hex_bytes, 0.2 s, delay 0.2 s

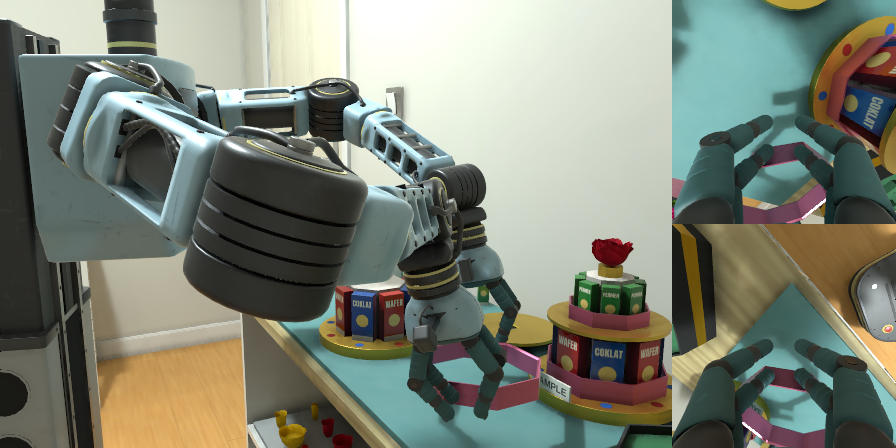R 141 316 618, 26 96 -1, -90 25 36, 21, tips 19 -19 131, 19 19 131, -19 19 132, -19 -19 131. L 213 316 803, 20 97 -17, 90 -25 -36, 22, tips 19 19 131, 19 -19 131, -19 -19 131, -19 19 131. Base. Camera 398, 0 18 98, 100 2 0

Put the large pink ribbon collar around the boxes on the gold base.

6EE8946B5800800800D028008008008008008008008008008008008008D476368D800800800CD7800800800800800800800800800800800800800800800
